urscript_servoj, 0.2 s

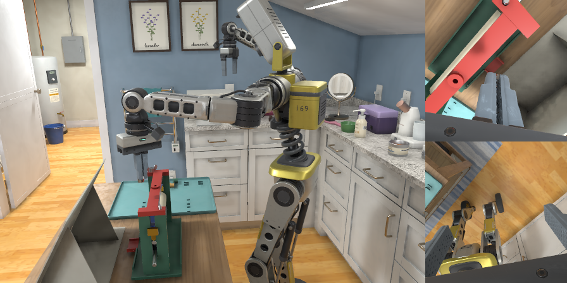R joints 125 50 -87 98 -62 115 -125, 380 -238 482, 0 0 -100, 0 -100 0, 110. L joints 83 107 -77 84 -89 97 -50, 237 644 282, 0 0 -100, 45 89 0, 3. Torso joints 469. Base. Camera -360 1332 635, 46 -84 -28, -88 -47 -2
servoj([2.1731, 0.8779, -1.5149, 1.7149, -1.0788, 2.0089, -2.1818]) # right
rq_move(0) # right
servoj([1.4480, 1.8717, -1.3372, 1.4609, -1.5472, 1.6856, -0.8713]) # left
rq_move(248) # left
set_torso([0.469])
set_base([0.000, 0.000, 0.0000])

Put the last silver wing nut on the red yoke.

servoj([2.1727, 0.8781, -1.5151, 1.7152, -1.0797, 2.0086, -2.1820]) # right
servoj([1.4290, 1.9799, -1.3868, 1.4575, -1.5217, 1.6271, -0.9815]) # left
rq_move(255) # left
